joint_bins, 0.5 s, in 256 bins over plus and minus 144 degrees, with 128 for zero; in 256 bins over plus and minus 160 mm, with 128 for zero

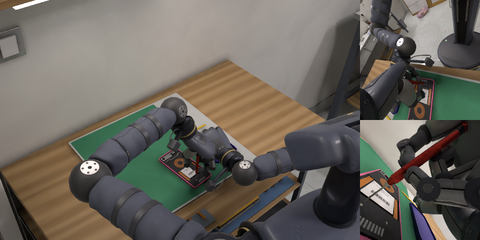R joints 65 24 -94 108 -23 -78 79, 598 5 835, 77 -5 -64, 62 31 72, 0, tips 35 65 102, 21 42 64, 5 40 64, -10 38 59, -22 38 55. L joints 93 34 -93 96 117 -74 -63, 472 77 854, 9 13 -99, 49 86 16, 0, tips 17 -36 106, 19 -57 108, 6 -45 62, -10 -43 56, -22 -42 51. Torso joints 558. Base. Camera -283 470 1796, 69 -31 -66, -39 -92 2

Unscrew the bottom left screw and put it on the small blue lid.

128 128 128 128 128 128 128 0 128 128 128 128 128 128 128 128 128 128 128 128 128 128 128 128 128 127 129 128 129 130 0 128 128 128 128 128 128 128 128 129 128 128 128 128 128 128 128 128 128 128
